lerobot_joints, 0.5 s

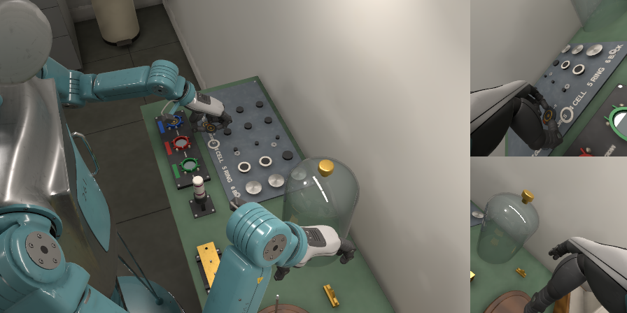R joints 36 32 -7 125 32 -109 24, 478 -284 218, 0 0 -100, 100 0 0, 96, tips 15 -12 123, 21 106 124, 4 106 125. L joints 12 34 -19 120 21 -77 22, 445 242 40, -1 4 -100, -98 17 2, 16, tips 17 -25 106, 17 -68 108, 7 -44 68. Torso joints 324. Base. Camera 261 -584 955, 18 61 -77, 94 -33 -4
{"right_j1.pos": 35.9, "right_j2.pos": 32.0, "right_j3.pos": -7.1, "right_j4.pos": 125.2, "right_j5.pos": 32.3, "right_j6.pos": -109.0, "right_j7.pos": 24.5, "right_grip.pos": 100, "right_thumb_x.pos": 15.0, "right_thumb_y.pos": -12.0, "right_thumb_z.pos": 123.1, "right_index_x.pos": 21.2, "right_index_y.pos": 105.6, "right_index_z.pos": 124.3, "right_middle_x.pos": 4.0, "right_middle_y.pos": 106.3, "right_middle_z.pos": 125.3, "left_j1.pos": 12.1, "left_j2.pos": 33.9, "left_j3.pos": -19.4, "left_j4.pos": 120.1, "left_j5.pos": 20.6, "left_j6.pos": -77.1, "left_j7.pos": 21.5, "left_grip.pos": 16, "left_thumb_x.pos": 17.3, "left_thumb_y.pos": -25.0, "left_thumb_z.pos": 106.5, "left_index_x.pos": 17.1, "left_index_y.pos": -67.7, "left_index_z.pos": 108.2, "left_middle_x.pos": 6.5, "left_middle_y.pos": -43.9, "left_middle_z.pos": 68.5, "t1.pos": 324.3, "forward.pos": 0.0, "left.pos": 0.0, "turn_left.pos": 0.0}

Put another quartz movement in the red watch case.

{"right_j1.pos": 35.9, "right_j2.pos": 32.0, "right_j3.pos": -7.2, "right_j4.pos": 125.2, "right_j5.pos": 32.3, "right_j6.pos": -108.9, "right_j7.pos": 24.5, "right_grip.pos": 100, "right_thumb_x.pos": 15.0, "right_thumb_y.pos": -12.0, "right_thumb_z.pos": 123.1, "right_index_x.pos": 21.2, "right_index_y.pos": 105.6, "right_index_z.pos": 124.3, "right_middle_x.pos": 4.0, "right_middle_y.pos": 106.3, "right_middle_z.pos": 125.3, "left_j1.pos": -9.8, "left_j2.pos": 44.1, "left_j3.pos": -7.9, "left_j4.pos": 130.3, "left_j5.pos": 34.7, "left_j6.pos": -62.3, "left_j7.pos": 17.9, "left_grip.pos": 15, "left_thumb_x.pos": 17.1, "left_thumb_y.pos": -25.6, "left_thumb_z.pos": 105.8, "left_index_x.pos": 17.4, "left_index_y.pos": -65.7, "left_index_z.pos": 107.2, "left_middle_x.pos": 6.5, "left_middle_y.pos": -43.9, "left_middle_z.pos": 68.9, "t1.pos": 324.3, "forward.pos": 0.0, "left.pos": 0.0, "turn_left.pos": 0.0}
